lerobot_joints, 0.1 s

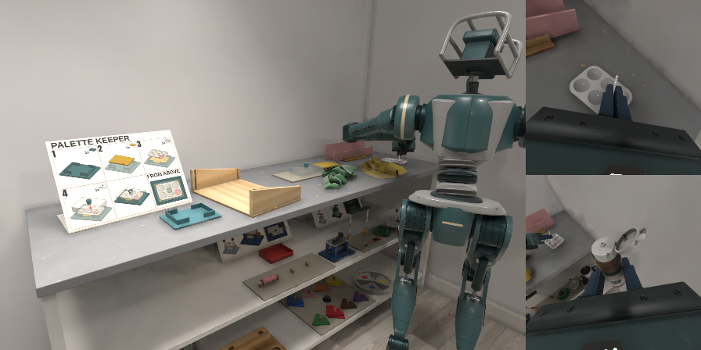R joints 59 80 -62 137 53 -36 -145, 453 -194 184, 72 50 -48, 57 -82 2, 30. L joints 55 56 -73 117 15 -78 84, 537 279 56, 76 24 -60, 30 -95 0, 3. Torso joints 331. Base. Camera -1435 57 447, 84 47 -27, 49 -87 0
{"right_j1.pos": 59.0, "right_j2.pos": 80.1, "right_j3.pos": -62.3, "right_j4.pos": 136.5, "right_j5.pos": 53.2, "right_j6.pos": -36.4, "right_j7.pos": -144.8, "right_grip.pos": 28, "left_j1.pos": 54.6, "left_j2.pos": 56.0, "left_j3.pos": -72.5, "left_j4.pos": 117.2, "left_j5.pos": 14.6, "left_j6.pos": -77.6, "left_j7.pos": 83.6, "left_grip.pos": 3, "t1.pos": 331.4, "forward.pos": 0.0, "left.pos": 0.0, "turn_left.pos": 0.0}

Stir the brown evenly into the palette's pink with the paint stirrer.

{"right_j1.pos": 59.0, "right_j2.pos": 80.2, "right_j3.pos": -62.3, "right_j4.pos": 136.6, "right_j5.pos": 53.2, "right_j6.pos": -36.4, "right_j7.pos": -144.7, "right_grip.pos": 27, "left_j1.pos": 54.9, "left_j2.pos": 53.9, "left_j3.pos": -72.5, "left_j4.pos": 115.1, "left_j5.pos": 14.5, "left_j6.pos": -77.6, "left_j7.pos": 83.0, "left_grip.pos": 0, "t1.pos": 331.4, "forward.pos": -0.1, "left.pos": 0.0, "turn_left.pos": 0.0}
